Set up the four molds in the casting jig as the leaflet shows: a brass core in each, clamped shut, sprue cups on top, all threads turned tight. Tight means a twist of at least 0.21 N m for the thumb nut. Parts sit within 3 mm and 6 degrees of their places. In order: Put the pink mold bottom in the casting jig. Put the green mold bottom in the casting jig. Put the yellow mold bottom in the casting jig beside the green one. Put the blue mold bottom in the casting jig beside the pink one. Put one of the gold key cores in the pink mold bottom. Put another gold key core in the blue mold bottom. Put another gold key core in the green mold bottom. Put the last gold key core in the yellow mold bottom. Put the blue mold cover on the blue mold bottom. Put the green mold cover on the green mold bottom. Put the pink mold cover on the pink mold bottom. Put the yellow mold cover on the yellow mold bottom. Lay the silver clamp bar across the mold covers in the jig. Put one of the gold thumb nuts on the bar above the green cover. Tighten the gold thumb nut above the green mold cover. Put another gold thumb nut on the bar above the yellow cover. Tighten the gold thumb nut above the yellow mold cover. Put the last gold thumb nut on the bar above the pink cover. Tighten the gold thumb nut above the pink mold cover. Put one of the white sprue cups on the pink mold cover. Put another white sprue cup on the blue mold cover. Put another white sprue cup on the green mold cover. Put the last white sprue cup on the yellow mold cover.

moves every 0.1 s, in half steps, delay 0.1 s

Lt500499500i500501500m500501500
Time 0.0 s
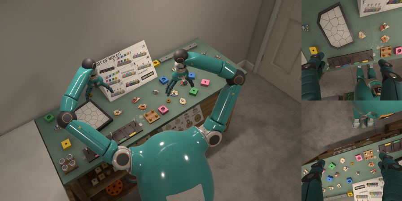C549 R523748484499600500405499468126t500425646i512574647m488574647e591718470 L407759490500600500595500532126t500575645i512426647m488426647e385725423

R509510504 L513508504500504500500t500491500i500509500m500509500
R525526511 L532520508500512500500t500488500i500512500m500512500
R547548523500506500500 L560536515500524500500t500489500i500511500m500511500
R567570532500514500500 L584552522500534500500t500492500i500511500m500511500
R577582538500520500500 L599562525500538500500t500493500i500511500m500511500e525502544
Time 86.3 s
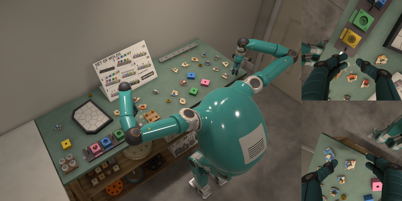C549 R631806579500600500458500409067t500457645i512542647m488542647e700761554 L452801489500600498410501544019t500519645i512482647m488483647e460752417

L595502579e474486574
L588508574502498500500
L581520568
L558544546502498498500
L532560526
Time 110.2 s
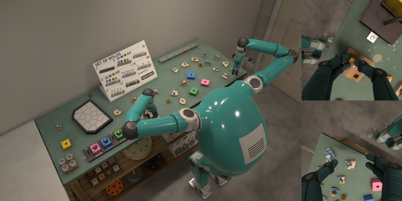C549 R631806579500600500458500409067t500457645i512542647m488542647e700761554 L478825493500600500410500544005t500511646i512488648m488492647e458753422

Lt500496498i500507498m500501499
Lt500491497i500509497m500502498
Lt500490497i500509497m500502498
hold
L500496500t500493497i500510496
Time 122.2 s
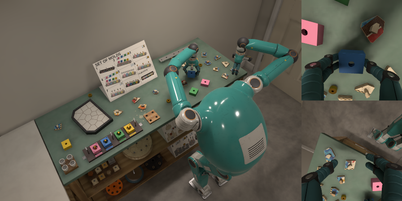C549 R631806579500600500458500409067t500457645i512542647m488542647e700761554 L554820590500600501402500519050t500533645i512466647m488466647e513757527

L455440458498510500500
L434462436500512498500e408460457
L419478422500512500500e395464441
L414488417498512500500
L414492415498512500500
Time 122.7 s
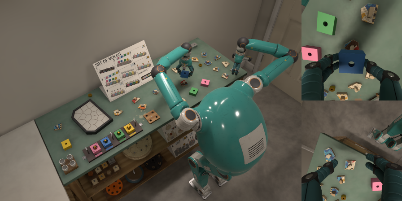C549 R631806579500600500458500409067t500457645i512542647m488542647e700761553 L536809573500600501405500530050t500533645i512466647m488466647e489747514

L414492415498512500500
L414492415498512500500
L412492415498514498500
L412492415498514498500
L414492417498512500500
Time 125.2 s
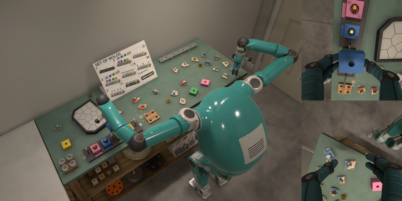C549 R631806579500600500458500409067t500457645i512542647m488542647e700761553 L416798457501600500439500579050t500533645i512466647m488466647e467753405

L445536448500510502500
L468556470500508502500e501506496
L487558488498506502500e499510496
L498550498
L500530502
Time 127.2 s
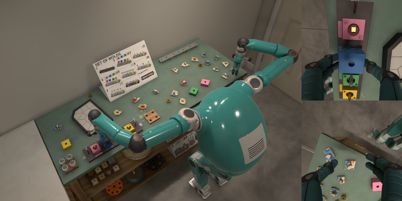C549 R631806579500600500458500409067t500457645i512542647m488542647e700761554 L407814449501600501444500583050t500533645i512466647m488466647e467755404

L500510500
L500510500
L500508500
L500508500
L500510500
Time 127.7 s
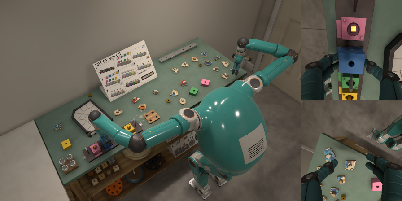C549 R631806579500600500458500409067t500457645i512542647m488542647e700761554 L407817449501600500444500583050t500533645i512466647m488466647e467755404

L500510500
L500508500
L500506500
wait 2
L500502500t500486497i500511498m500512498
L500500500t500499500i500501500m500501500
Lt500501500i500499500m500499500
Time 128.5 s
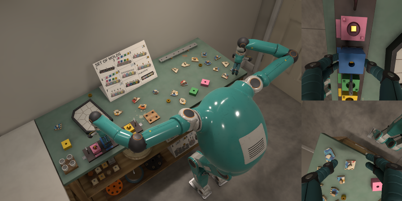C549 R631806579500600500458500409067t500457645i512542647m488542647e700761554 L407818449501600500444500583053t500535645i512465647m488465647e467755404

L500500500t500502500i500497500m500497500
Lt500503500i500497500m500496500
Lt500508500i500493500m500493500
hold
Lt500505500i500496500m500496500
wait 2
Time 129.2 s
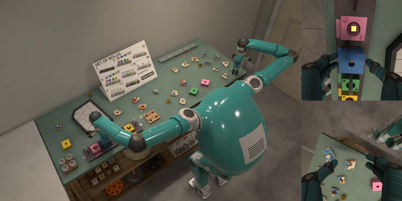C549 R631806579500600500458500409067t500457645i512542647m488542647e700761554 L407818449501600500444500583067t500543645i512459647m488458647e467755404

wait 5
L502476498t500501500i500499500m500499500
L504452501
L516444511500506500500
L535448524500512500500i500499500
L564466544500516500500e508504488
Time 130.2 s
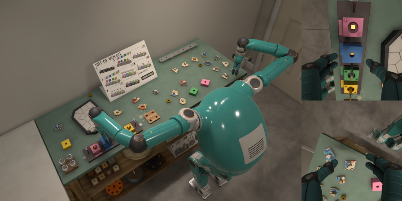C549 R631806579500600500458500409067t500457645i512542647m488542647e700761554 L411807452500600500448500585069t500544645i512458647m488458647e468754403

L588490562500520500500e508506488
L599502570500522500500e505504493
L604506571500522498500e498500502
L604510571500522498500e492498510
L604512573500522498500e484498522
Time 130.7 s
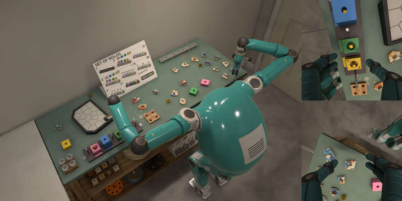C549 R631806579500600500458500409067t500457645i512542647m488542647e700761554 L438807470500600500466500594069t500544645i512457647m488458647e468755402

L605510575502522498500
L604510573502522498500
L604508571500524498500
L604510571500524498500
L604510573502522498500
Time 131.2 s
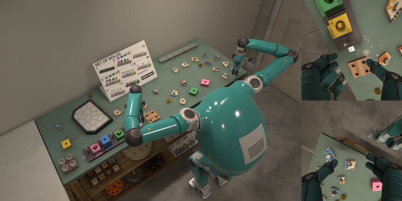C549 R631806579500600500458500409067t500457645i512542647m488542647e700761554 L467809490500600500488500599069t500544645i512457647m488458647e461752416

L604510571502522500500
L602508572500522500500e471480612
L602508572500522498500
L604508573502522498500
L604510571502522500500
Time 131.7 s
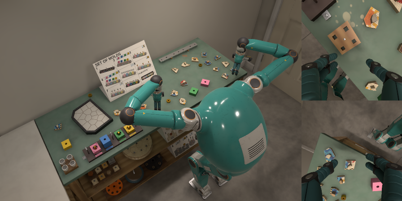C549 R631806579500600500458500409067t500457645i512542647m488542647e700761554 L497812510500600500509500600069t500544645i512457647m488458647e454748449

L600508572500522500500e518484641
L602508574500522498500e534486642
L604510571502522500500e545492634
L604508571502522500500e556500628
L604508571502522500500e566502619
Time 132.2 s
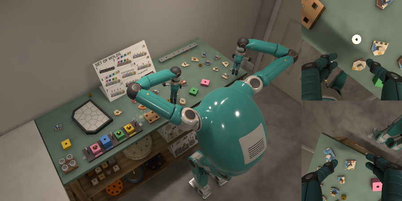C549 R631806579500600500458500409067t500457645i512542647m488542647e700761554 L525814530500600500530501595069t500544645i512457647m488458647e465745488

L602510572502522500500e574504608
L599508570502522498500e582506596
L595508567500522498500e581508582
L576506552500514500500
L552504537502506500500
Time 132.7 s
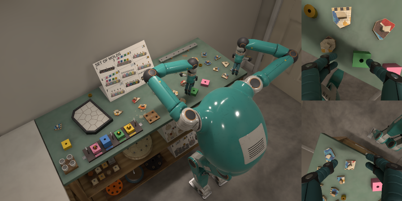C549 R631806579500600500458500409067t500457645i512542647m488542647e700761554 L552817548499600499547501588069t500544645i512457647m488458647e487747513

L526502517
L507500505
hold
hold
L498512500
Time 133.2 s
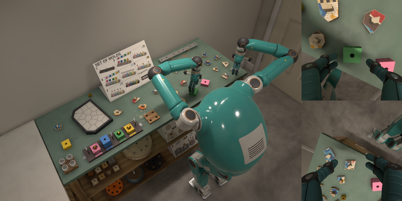C549 R631806579500600500458500409067t500457645i512542647m488542647e700761554 L555817550500600500548500588069t500544645i512457647m488458647e490747515

L498526502
L498538502
L498544502
L500540500
L500530500
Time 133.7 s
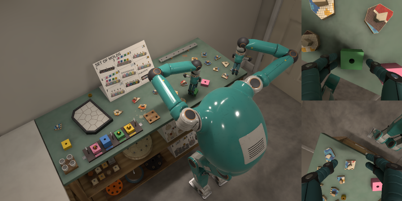C549 R631806579500600500458500409067t500457645i512542647m488542647e700761554 L555827550500600500548500588069t500544645i512457647m488458647e490753517

L500516500
hold
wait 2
Lt500492500i500508500m500508500
Lt500488500i500512500m500512500
Lt500488500i500512500m500512500
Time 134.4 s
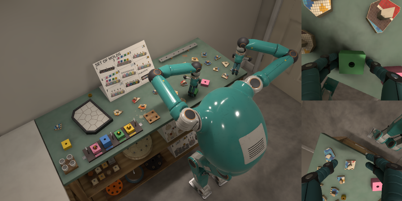C549 R631806579500600500458500409067t500457645i512542647m488542647e700761554 L555829550500600500548500588063t500540646i512461647m488461647e490754517

Lt500488500i500512500m500512500
Lt500494499i500504499m500504499
Lt500484496i500511498m500511498
Lt500474491i500518495m500518495
Li500519495m500519495
Lt500473491i500523494m500523494
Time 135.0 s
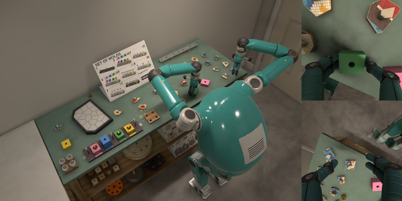C549 R631806579500600500458500409067t500457645i512542647m488542647e700761554 L555829551500600500548500588050t500533645i512466647m488466647e490754517

hold
hold
L500476500
L498450498500498500500
L489434494500492500500
L476430482500488500500
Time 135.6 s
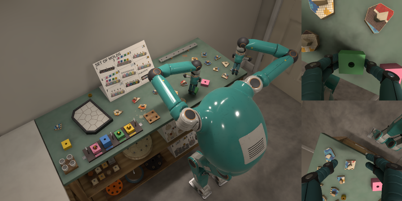C549 R631806579500600500458500409067t500457645i512542647m488542647e700761554 L554822550500600500547500588050t500533645i512466647m488466647e488749515

L446440462500484500500e453458446
L419460443500480500500
L405476433500476500500
L401486432498476500500
L401488430498478500500
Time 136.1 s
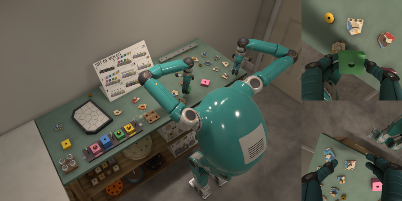C549 R631806579500600500458500409067t500457645i512542647m488542647e700761554 L535809537500600501530499596050t500533645i512466647m488466647e470743494

L401488430498478500500e436496382
L401488430498476500500e447496374
L401488430498476500500
L401490430498478500500
L401490430500478500500
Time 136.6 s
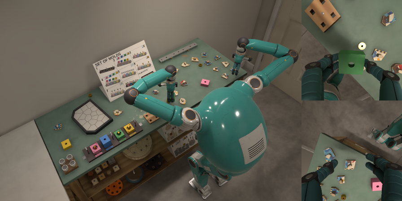C549 R631806579500600500458500409067t500457645i512542647m488542647e700761553 L507806518501600500508500600050t500533645i512466647m488466647e456744458

L399488430500476502500
L401488430498476502500
L401486430498478500500
L401488432498478500500
L401488432500478500500
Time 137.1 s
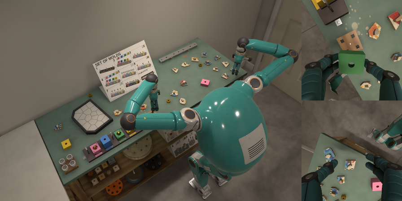C549 R631806579500600500458500409067t500457645i512542647m488542647e700761553 L479803498501600500486500599050t500533645i512466647m488466647e458750424

L401488432500478500500
L401488432498476502500
L399488430498476502500e526516448
L401488432498478500500e522518457
L401490432500478502500
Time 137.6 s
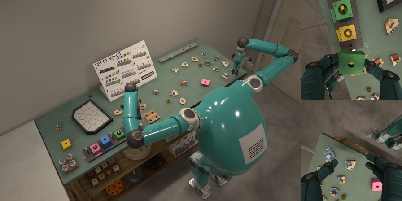C549 R631806579500600500458500409067t500457645i512542647m488542647e700761554 L451799479501600500464500593050t500533645i512466647m488466647e466754405

L403496434498478502500
L410506438498478502500
L436532456500480502500
L462554475500484500500
L484560491498490500500e501506496
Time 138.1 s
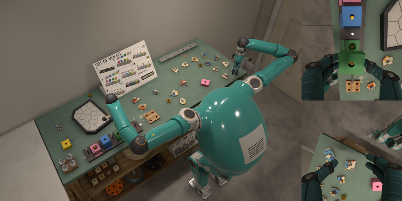C549 R631806579500600500458500409067t500457645i512542647m488542647e700761554 L429803463501600501446500584050t500533645i512466647m488466647e469754401

L496552499e501506496
L500530502e500506498
Le502502498
hold
hold
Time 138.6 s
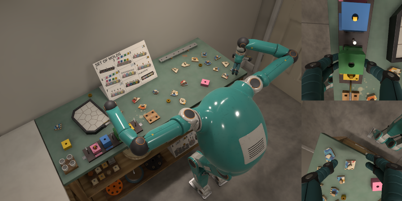C549 R631806579500600500458500409067t500457645i512542647m488542647e700761554 L427813463500600500444500583050t500533645i512466647m488466647e469756401

hold
L498502500
L496506501498500500500
L496508503
L498508502498500500500
L500508500
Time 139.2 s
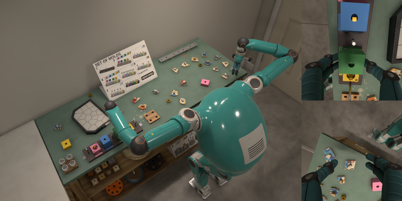C549 R631806579500600500458500409067t500457645i512542647m488542647e700761554 L427814463500600499444501583050t500533645i512466647m488466647e469755402

L500508500
L500510500
L500510502
L500508500
L500508500
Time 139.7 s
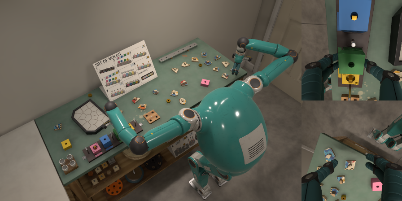C549 R631806579500600500458500409067t500457645i512542647m488542647e700761554 L427816463500600498444501583050t500533645i512466647m488466647e469755402

L500508500
L500510500
L502510500
L502508500
hold
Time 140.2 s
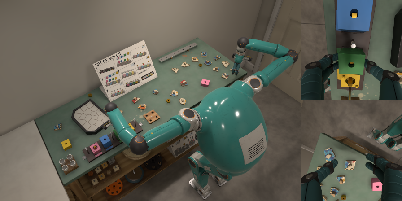C549 R631806579500600500458500409067t500457645i512542647m488542647e700761554 L427819463500600498444501583050t500533645i512466647m488466647e469755402

hold
L500504500t500486497i500512498m500512498
L500502500t500499500i500500501m500500501
Lt500501500i500498500m500498500
L500502500t500502500i500497500m500497500
Lt500503500i500497500m500497500
Lt500508500i500493500m500493500
Li500494500m500494500
hold
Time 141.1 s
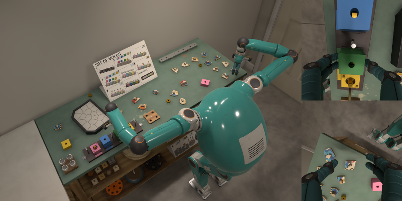C549 R631806579500600500458500409067t500457645i512542647m488542647e700761554 L427819463500600498444501583062t500540645i512460647m488460647e469755402

Lt500502500
hold
L500496500t500501501
L500476500t500501501
L502456502t500501500
L514444509500498500500
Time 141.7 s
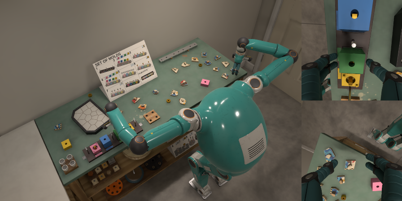C549 R631806579500600500458500409067t500457645i512542647m488542647e700761554 L427815463500600498444501583069t500544646i512458647m488458647e469755402

L531444520498494500500
L557464542498492500500
L581484561500490500500e487502515
L595500569500488500500e482502522
L598506570500490500500
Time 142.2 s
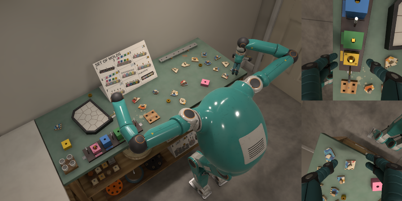C549 R631806579500600500458500409067t500457645i512542647m488542647e700761554 L442805474499600498438501578069t500544646i512458647m488458647e466754405

L599510570500490498500
L598508570502488498500
L598508570502488498500
L600508572502488498500
L600510572500488500500
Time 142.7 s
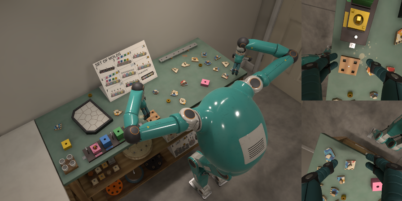C549 R631806579500600500458500409067t500457645i512542647m488542647e700761554 L470808493499600498430501572069t500544645i512458647m488458647e458751423

L598510570502488500500e478478606
L598508572502488498500e486474615
L598506572502488498500e494482626
L598508570502490500500e503486628
L598508570502490500500e518484631
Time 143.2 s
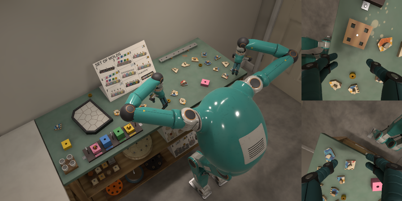C549 R631806579500600500458500409067t500457645i512542647m488542647e700761554 L498810513500600499423501563069t500544645i512458647m488458647e455746457

L598508570502488498500e532486630
L598510570500488498500e541490626
L598508570502488500500e554488620
L600508572502488500500
L598508570502490500500
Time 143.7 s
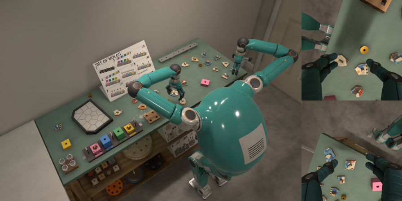C549 R631806579500600500458500409067t500457645i512542647m488542647e700761554 L525813533499600499416500555069t500544645i512458647m488458647e468742492

L598508572502490500500
L598508572502488500500
L598508570502488500500
L598508570502490500500e595502567
L598508570502490498500
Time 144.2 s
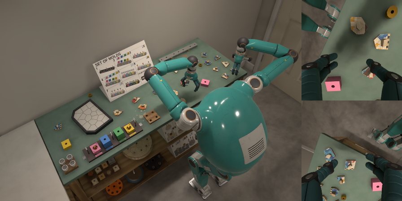C549 R631806579500600500458500409067t500457645i512542647m488542647e700761554 L553815552499600499411500545069t500544645i512458647m488458647e493744516

L598508570502490500500
L590506566504490499500
L571504551
L548504535502498500500
L522502520
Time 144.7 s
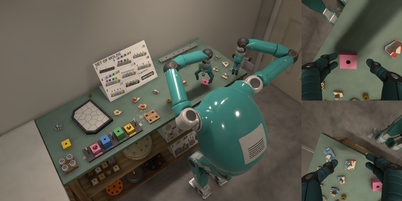C549 R631806579500600500458500409067t500457645i512542647m488542647e700761554 L577817569500600499408500538069t500544645i512458647m488458647e518748526

hold
hold
hold
L500512502
L499526504
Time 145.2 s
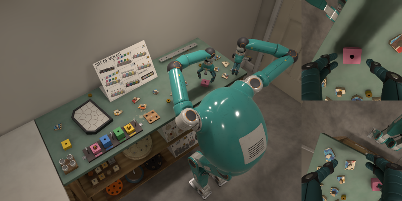C549 R631806579500600500458500409067t500457645i512542647m488542647e700761554 L578817570500600500407500538069t500544645i512458647m488458647e519749527

L499538504
L498542502
L500538500
L500530500
L500516500
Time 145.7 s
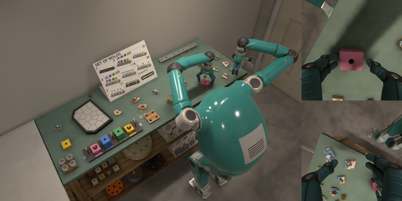C549 R631806579500600500458500409067t500457645i512542647m488542647e700761554 L578828571500600500407500538069t500544645i512458647m488458647e519754528

L500506500
hold
hold
Lt500496500i500504500m500504500
Lt500488500i500512500m500512500
Lt500488500
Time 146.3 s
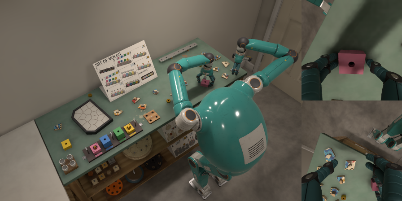C549 R631806579500600500458500409067t500457645i512542647m488542647e700761554 L578829571500600500407500538066t500543646i512459647m488459647e519755528

Lt500488500i500512500m500512500
Lt500496499i500503499m500503499
Lt500486497i500510498m500510498
Lt500476493i500517495m500517495
Lt500473492i500520495m500520495
Lt500472491i500522494m500522494
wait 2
L500474500
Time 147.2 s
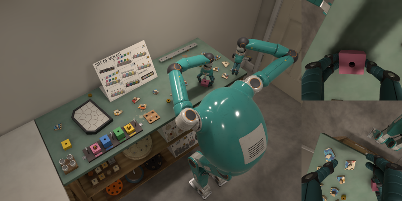C549 R631806579500600500458500409067t500457645i512542647m488542647e700761554 L578829571500600500407500538050t500534645i512467647m488467647e519755528

L498450498
L481440487
L460442471500504500500
L431456452500508498500
L412472436500508498500
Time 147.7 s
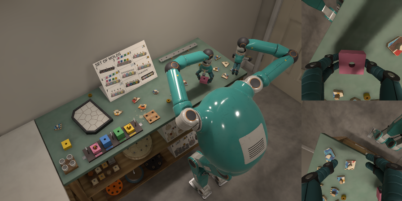C549 R631806579500600500458500409067t500457645i512542647m488542647e700761553 L572816567500600500408500540050t500534645i512467647m488467647e508746523

L400484426500508500500
L398488426498508500500
L400488428498508500500
L398488426498510500500
L398488426498510500500e415492409
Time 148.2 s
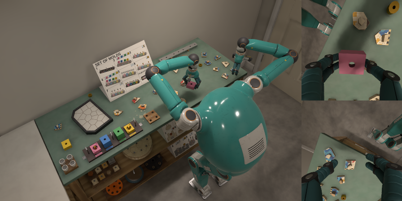C549 R631806579500600500458500409067t500457645i512542647m488542647e700761553 L544811547501600501412500547050t500534645i512467647m488467647e479742504

L398488426498508500500e421494399
L400488426498508502500e428502394
L400490426498510502500e437506386
L398490426498510500500e445512376
L398488426498508500500e456514370
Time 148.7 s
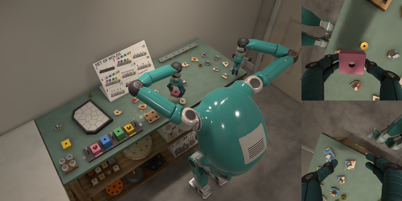C549 R631806579500600500458500409067t500457645i512542647m488542647e700761553 L516808527500600501416500555050t500534645i512467647m488467647e459743472

L400488428498508500500e470514367
L400488428498510500500
L400488428498510500500
L400488428498508500500
L398488428498508502500
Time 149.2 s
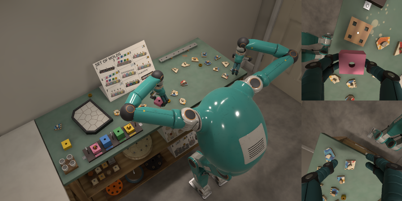C549 R631806579500600500458500409067t500457645i512542647m488542647e700761553 L487805507501600500421501562050t500534645i512467647m488467647e455748435

L400488428500508502500
L400488428500508502500
L400488428498510502500
L400488428498510500500
L398488428500508500500e526516448
